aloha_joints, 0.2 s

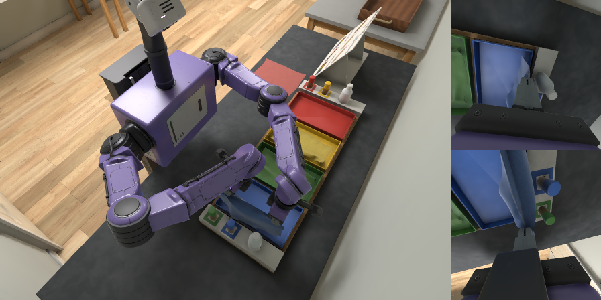R joints 115 36 71 115 -26 -110 108, 368 -113 964, -25 -14 -96, 2 -99 14, 2. L joints 91 -7 98 51 54 110 23, 554 -114 964, 0 -14 -99, -1 -99 14, 2. Torso joints 710. Base. Camera 600 -436 1800, -33 45 -83, 83 56 -3
[1.581, -0.124, 1.717, 0.895, 0.947, 1.912, 0.397, 0.02, 2.007, 0.620, 1.237, 2.003, -0.454, -1.920, 1.890, 0.02, 0.710, 0.000, 0.000, 0.000]

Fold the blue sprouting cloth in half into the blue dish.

[1.544, -0.101, 1.720, 0.930, 0.938, 1.876, 0.422, 0.00, 1.966, 0.604, 1.232, 2.002, -0.504, -1.901, 1.899, 0.00, 0.709, 0.000, 0.000, 0.001]
